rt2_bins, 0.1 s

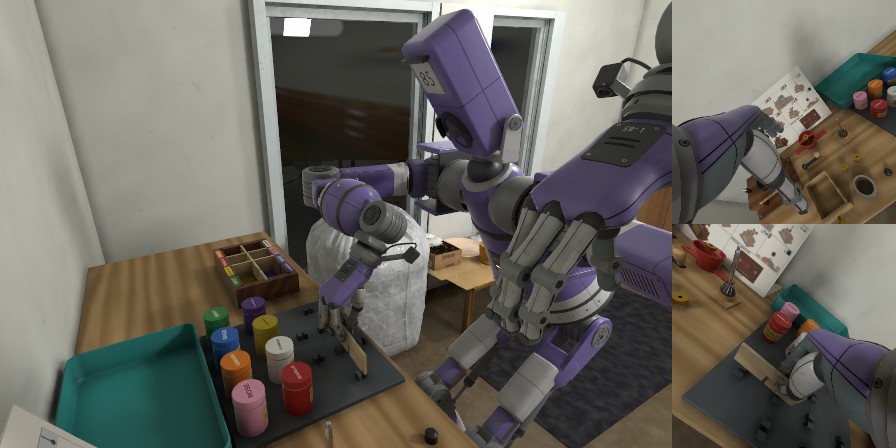R 470 61 73, 0 0 -100, 98 19 0, 0, tips 16 39 124, 21 55 125, 4 53 125, -13 51 121. L 436 442 359, 0 0 -100, -100 0 0, 96, tips 15 12 123, 21 -106 124, 4 -106 125, -13 -107 122. Base. Camera 700 628 528, -34 -87 -36, -93 37 -3

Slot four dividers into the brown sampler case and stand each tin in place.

0 129 120 140 129 128 120 255 128 128 128 128 128 128 128 128 128 128 128 128 128 128 128 128 128 128 0 128 128 128 128 128 128 128 128 128 128 128 128 128 128 128
